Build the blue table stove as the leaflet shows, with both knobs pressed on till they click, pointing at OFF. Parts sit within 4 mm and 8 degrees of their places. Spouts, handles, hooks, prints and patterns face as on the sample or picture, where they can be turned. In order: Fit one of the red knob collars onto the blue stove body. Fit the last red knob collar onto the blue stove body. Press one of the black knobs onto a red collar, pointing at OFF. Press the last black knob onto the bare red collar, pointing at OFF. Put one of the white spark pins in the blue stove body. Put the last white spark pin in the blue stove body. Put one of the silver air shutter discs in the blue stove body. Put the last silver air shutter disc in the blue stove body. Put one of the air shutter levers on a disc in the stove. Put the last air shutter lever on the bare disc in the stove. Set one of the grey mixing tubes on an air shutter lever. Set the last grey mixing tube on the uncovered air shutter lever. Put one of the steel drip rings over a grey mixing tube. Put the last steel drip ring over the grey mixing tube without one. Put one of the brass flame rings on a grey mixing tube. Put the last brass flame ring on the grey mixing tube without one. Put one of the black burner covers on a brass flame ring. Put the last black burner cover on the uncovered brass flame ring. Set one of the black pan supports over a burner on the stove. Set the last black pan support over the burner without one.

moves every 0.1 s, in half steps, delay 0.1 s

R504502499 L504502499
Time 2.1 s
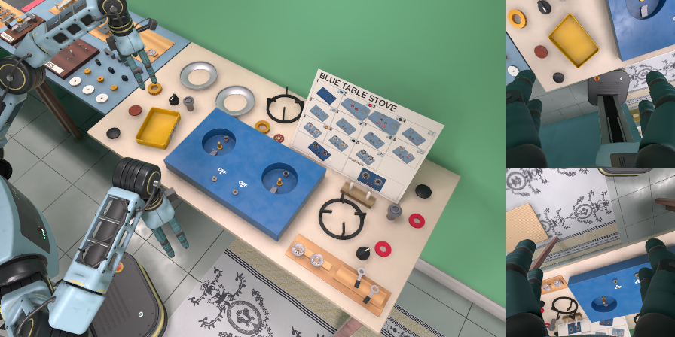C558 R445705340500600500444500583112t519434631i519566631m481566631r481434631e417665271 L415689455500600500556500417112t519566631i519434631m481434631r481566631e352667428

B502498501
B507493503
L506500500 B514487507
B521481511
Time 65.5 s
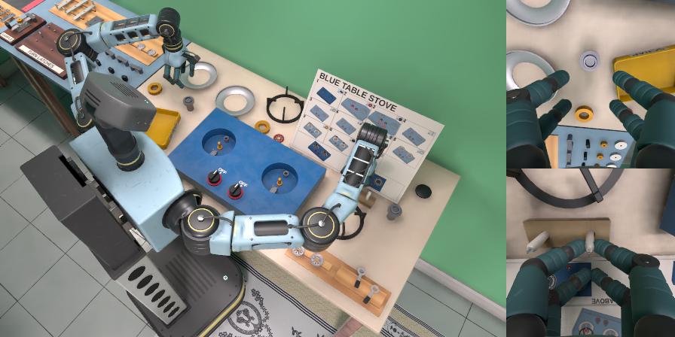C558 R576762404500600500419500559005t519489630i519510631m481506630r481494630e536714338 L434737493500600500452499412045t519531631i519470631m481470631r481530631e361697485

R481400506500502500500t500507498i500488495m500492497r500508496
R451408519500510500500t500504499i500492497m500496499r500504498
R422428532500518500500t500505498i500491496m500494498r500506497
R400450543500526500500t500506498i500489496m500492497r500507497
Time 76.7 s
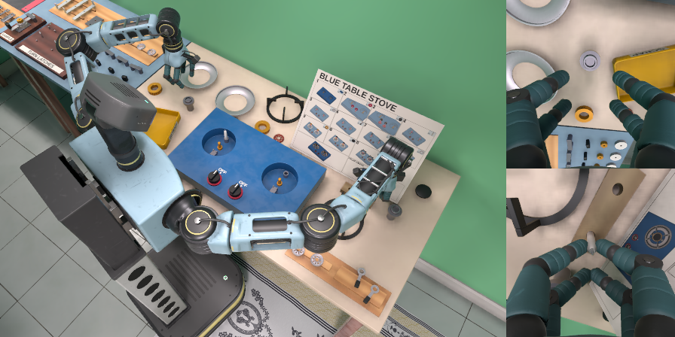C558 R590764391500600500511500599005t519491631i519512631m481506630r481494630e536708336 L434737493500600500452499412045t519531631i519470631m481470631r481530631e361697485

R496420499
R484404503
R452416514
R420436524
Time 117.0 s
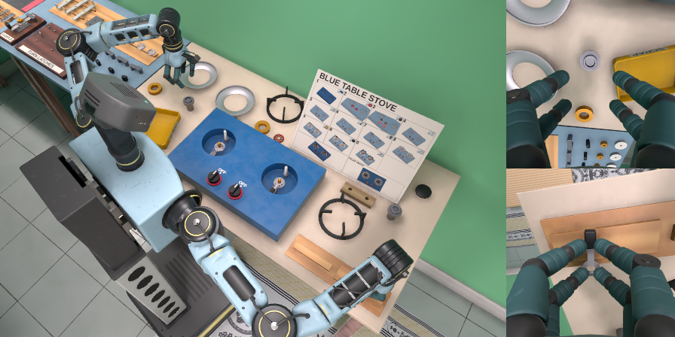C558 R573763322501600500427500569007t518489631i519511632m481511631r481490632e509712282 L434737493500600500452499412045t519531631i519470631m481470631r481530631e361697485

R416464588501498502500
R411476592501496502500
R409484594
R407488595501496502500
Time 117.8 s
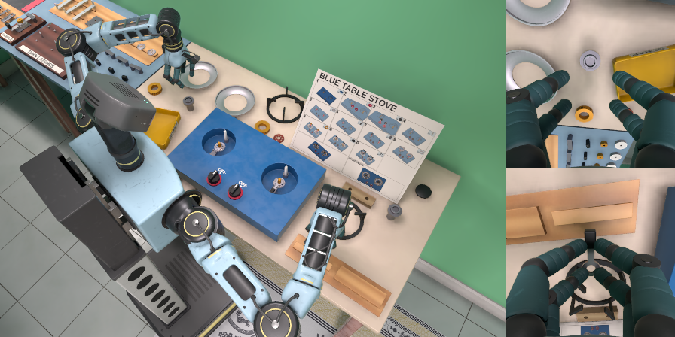C558 R543754354501600499425502566007t518489631i519511632m481511631r481490632e511711284 L434737493500600500452499412045t519531631i519470631m481470631r481530631e361697485

R408492597503496503500
R406494597501496502500
R406494597501496502500e572474595
R405494595501496502500
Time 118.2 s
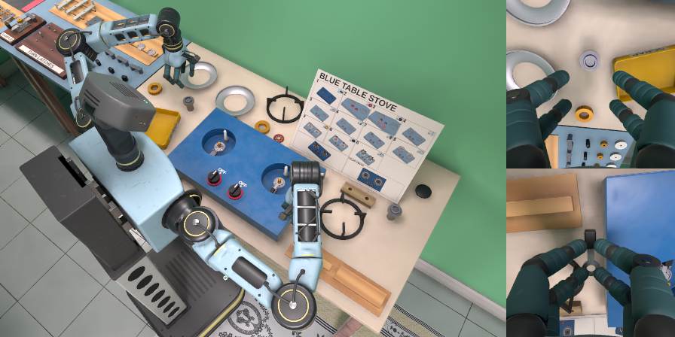C558 R527752371501600499424501565007t518489631i519511632m481511631r481490632e520709293 L434737493500600500452500412045t519531631i519470631m481470631r481530631e361697485

R407492595502496501500
R407492593
R407492595503496503500
R405492595501496504500
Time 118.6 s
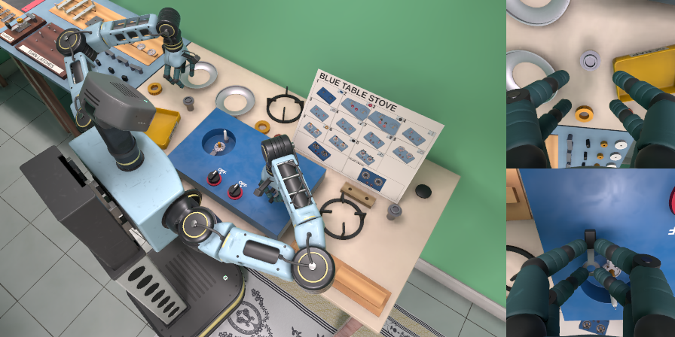C558 R511751388502600499423502563007t518489631i519511632m481511631r481490632e531705310 L434737493500600500452500412045t519531631i519470631m481470631r481530631e361697485

R405492595e522464665
R405492595502496501500e506464665
R405492595502496501500e491466664
R405492595e476472662
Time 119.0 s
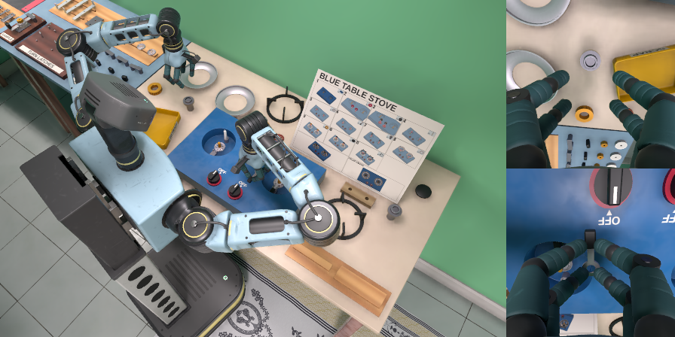C558 R493749407501600499421501561007t518489631i519511632m481511631r481490632e535698341 L434737493500600500452500412045t519531631i519470631m481470631r481530631e361697485

R405494595502496501500e462476658
R405500595e449482651
R407506595e439490644
R409518592503498503500e430496634
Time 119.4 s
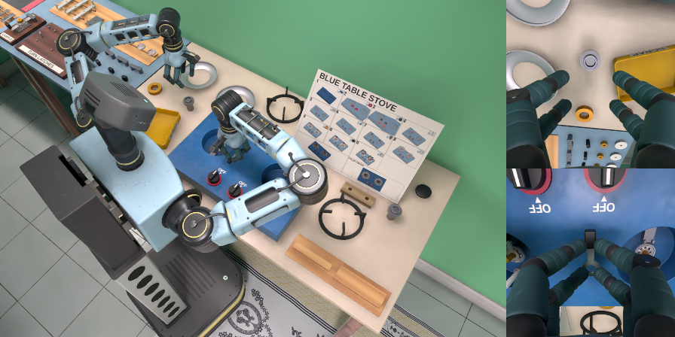C558 R477748424501600499420501560007t518489631i519511632m481511631r481490632e528695365 L434737493500600500452500412045t519531631i519470631m481470631r481530631e361697485

R413530587
R432544566502498501500
R454550543502498501500
R477540520
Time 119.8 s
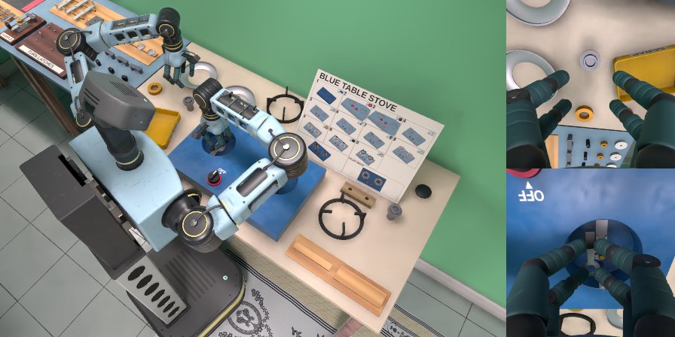C558 R464754437500600499419501559007t518489631i519511632m481511631r481490632e519697381 L434737493500600500452499412045t519531631i519470631m481470631r481530631e361697485

hold
hold
R499502498t500510496i500483492r500514494
hold
R499502498
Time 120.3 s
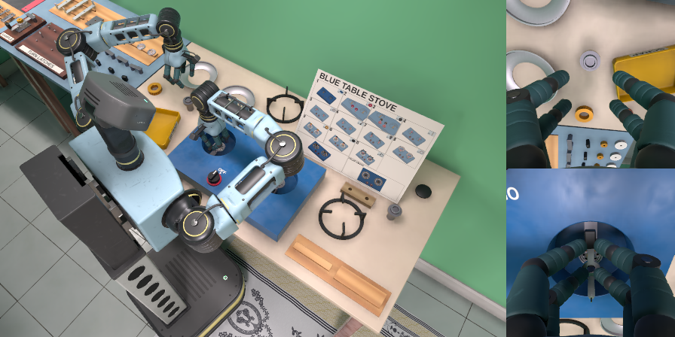C558 R463757438500600500419500559006t518489631i519511632m481511631r481490632e518698382 L434737493500600500452500412045t519531631i519470631m481470631r481530631e361697485

R501508498
R501514498
R501520498
R501524498
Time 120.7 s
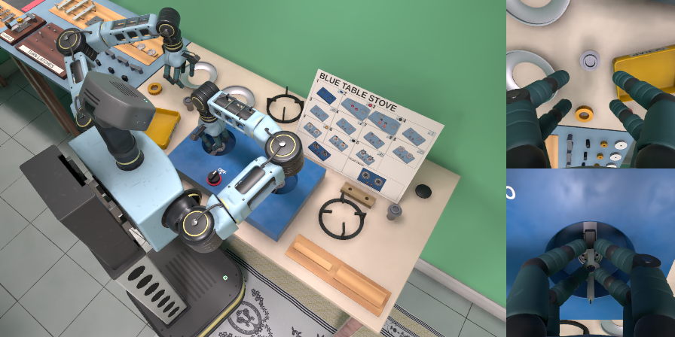C558 R463758438500600500419500559006t518489631i519511632m481511631r481490632e518699382 L434737493500600500452499412045t519531631i519470631m481470631r481530631e361697485

R499528498
R499528496
R499528498
R499522498
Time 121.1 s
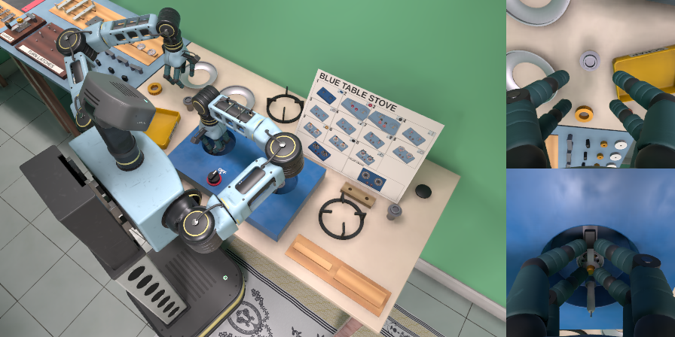C558 R463762438500600500419500559006t518489631i519511632m481511631r481489632e518701383 L434737493500600500452500412045t519531631i519470631m481470631r481530631e361697485

R499516498500500500500
hold
Rm500488495
hold
hold
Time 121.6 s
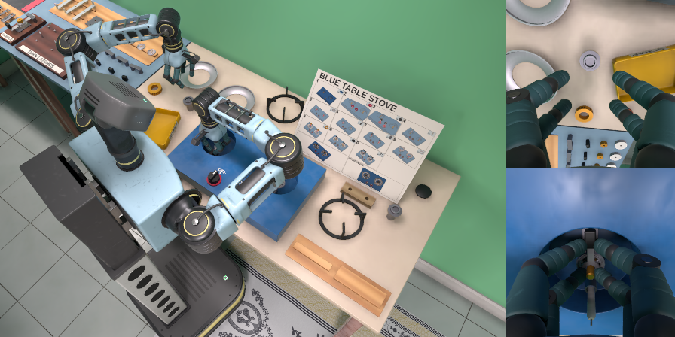C558 R463764438500600500419500559006t518489631i519511632m481511631r481489632e518702383 L434737493500600500452500412045t519531631i519470631m481470631r481530631e361697485

L501514498t500498500i500504500m500503500r500497500
L501530498t500494499i500509498m500509499r500491499
L501546498t500498500i500504500m500503500r500497500
L501556498t500494499i500509498m500509499r500491499
L501564498t500501501i500497501m500497501r500502501
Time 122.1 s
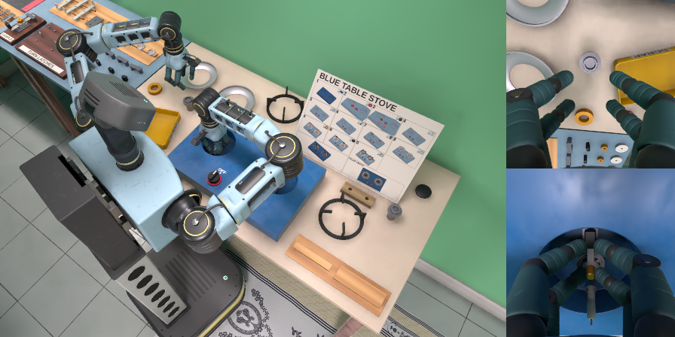C558 R463764438500600500419500559006t518489631i519511632m481511631r481489632e518702383 L434742493500600500452499412036t519527631i519475631m481475630r481525631e361699485

L501570498t500501500
L501574498
L501576498i500497500r500503500e484518496
L499572496m500499500e486514496
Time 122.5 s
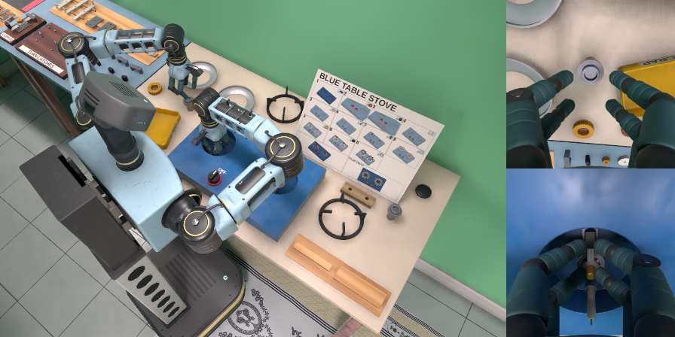C558 R463764438500600500419500559006t518489631i519511632m481511631r481489632e518702383 L434754493499600499452499412038t519527631i519473631m481473631r481527631e360702486

L499564496
L501542498
L501524498
hold
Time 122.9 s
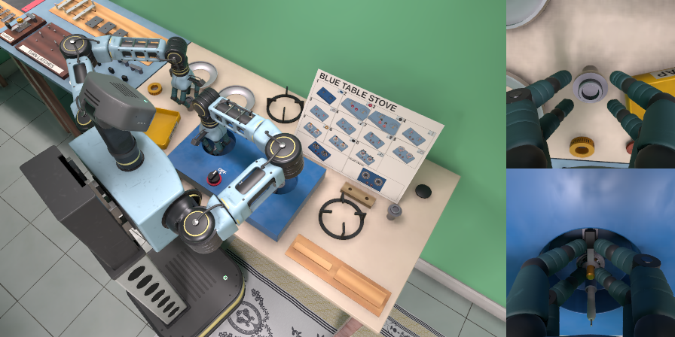C558 R463764438500600500419500559006t518489631i519511632m481511631r481489632e518702383 L434764493500600499452499412039t519528631i519472631m481472631r481528631e360703486

hold
hold
L499504498t500495500i500505500m500506500r500495500
L499506498502500499500
Lr500495500
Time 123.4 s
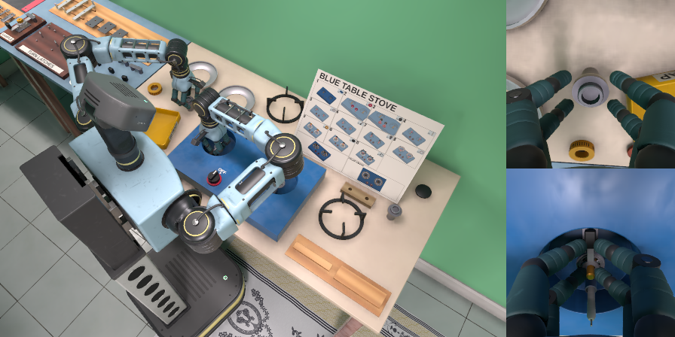C558 R463764438500600500419500559006t518489631i519511632m481511631r481489632e518702383 L434765493500600500452500412036t519526631i519474631m481474631r481526631e360704486

Lt500496500i500505500m500506500r500495500
Lt500496500i500505500m500506500r500495500
Lt500496500i500505500m500506500r500495500
Lt500501500i500505500m500501500r500495500
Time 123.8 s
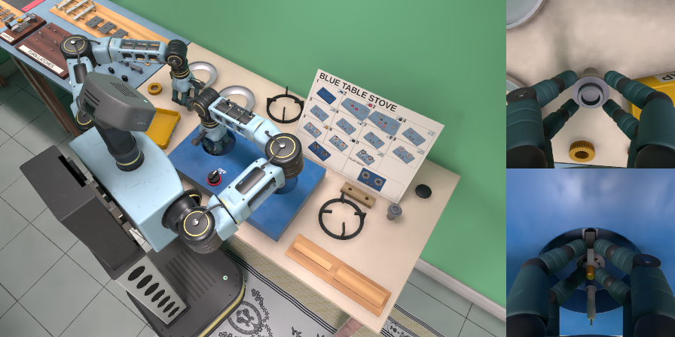C558 R463764438500600500419500559006t518489631i519511632m481511631r481489632e518702383 L434765493500600500452500412026t519521631i519479631m481480632r481521631e360704486

Lt500498499i500503499m500504498r500496499
Lt500494498i500508497m500510496r500492497
Lt500490497i500512495m500515494r500488495
Lm500514495r500487495
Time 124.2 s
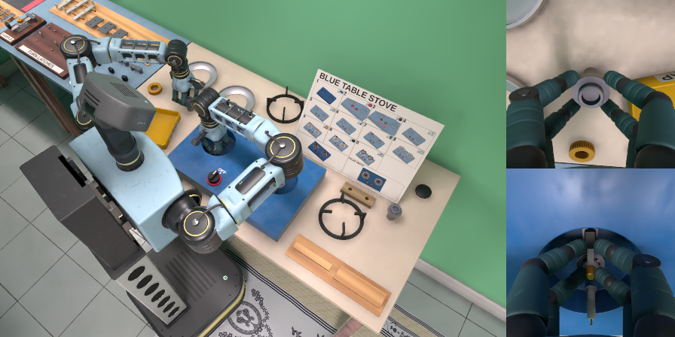C558 R463764438500600500419500559006t518489631i519511632m481511631r481489632e518702383 L434765493500600500452500412024t519521631i519481631m481481631r481519631e360704486

Li500512496m500513496
Lm500512496
Rt500508497i500487495m500491497r500511496
Rt500503499i500495498m500497499r500504499
R499502498t500499500i500501500m500501500r500499500
R499500496t500497500i500503500m500504500r500497500
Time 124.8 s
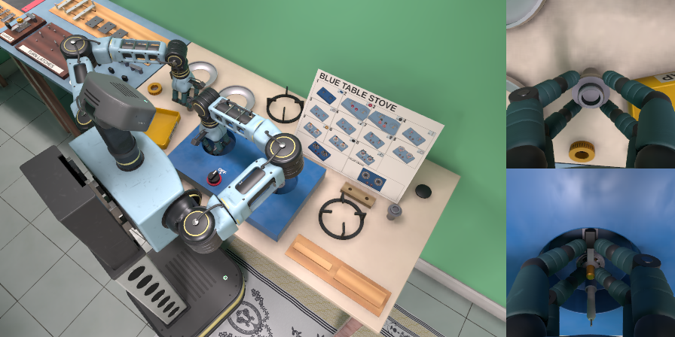C558 R463764439500600500419500559008t519488631i519512632m481511631r481489632e518702383 L434766493500600500452500412023t519520630i519481631m481482631r481519631e360704486

Rt500495500i500505500m500506500r500495500 L501500498
Rt500493500i500507499m500507500r500492499 L501500498
R501498496t500496500i500505499m500505500r500494499 L501496496
R501478498i500502499r500497499e485484513 L502476493
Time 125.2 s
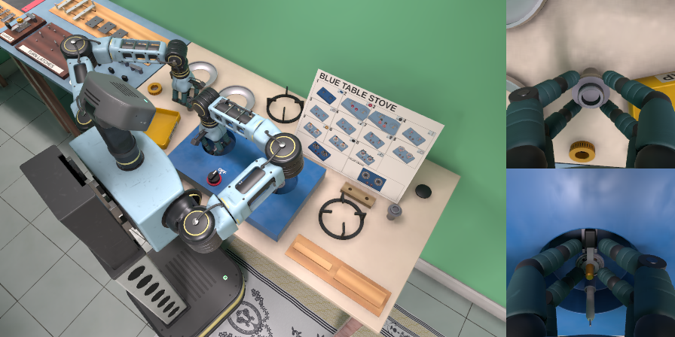C558 R463764438500600500419500559021t519482631i519518631m481517631r481482632e518702383 L434765493500600500452500412023t519520630i519481631m481482631r481519631e360704486

R503454495e488474508 L507452488500502500500
R512426490e493462498 L518428470500504500500
R525416480 L529416450500504500500
R554428463 L543418429500506500500
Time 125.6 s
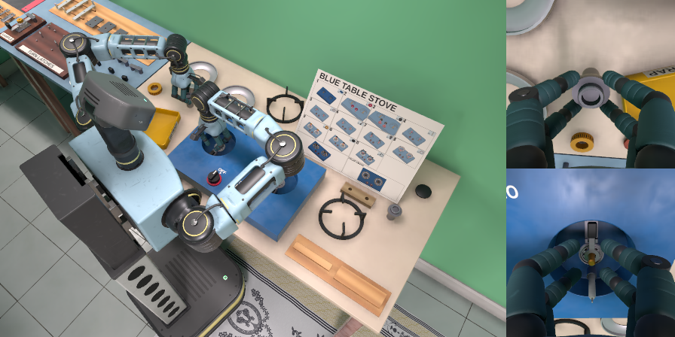C558 R464753438500600500419500559021t519481631i519518631m481518631r481481631e519696380 L436755489500600500451500413023t519520630i519481631m481482631r481519631e362700486

R580452447500502500500 L551428414500506500500
R599472435 L559442403500508500500
R606482430 L561452396498508501500
R608486428e539500413 L562460394498508501500e569458500
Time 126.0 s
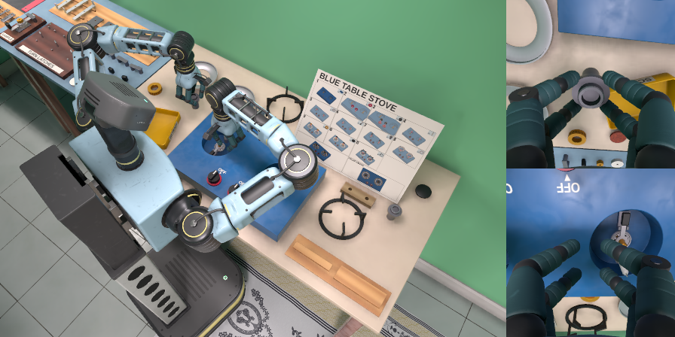C558 R480746428500600501420499560021t519481631i519518631m481518631r481481631e528695365 L446743474500600501447501415023t519520630i519481631m481482631r481519631e373693488

R608488428498502499500e532500411 L564468393498506501500e574458497
R608488428e525502409 L565476391499506498500e579460491
R608490428 L565486391498506499500e583468485
R608490428498502501500 L562508394498508499500e583478484
